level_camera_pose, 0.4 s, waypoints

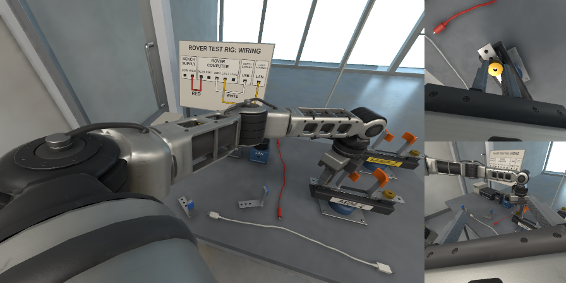R 397 179 -9, -48 7 87, 85 -20 49, 110. L 359 413 334, 0 100 0, 87 0 49, 23. Base. Head 52 38. Camera 1329, 0 62 79, 100 0 0
R599545248452507587585480549110 L590603333500600500587500549023 B500500500 E500500

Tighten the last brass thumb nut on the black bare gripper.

L590603334500600500590501456000
